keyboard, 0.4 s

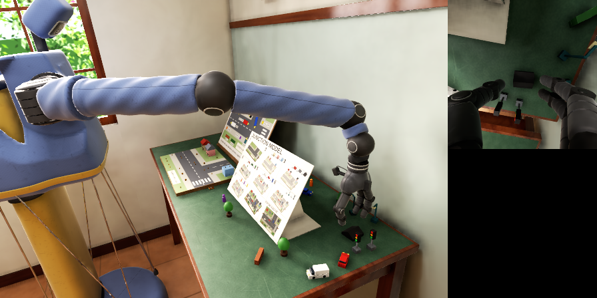R 377 624 784, -2 100 0, 87 2 50, 67, tips 0 -45 177, 15 44 178, -15 44 178. Base. Camera 702, -4 39 92, 100 10 0

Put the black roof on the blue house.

> d3 f12 s8 e1 l1
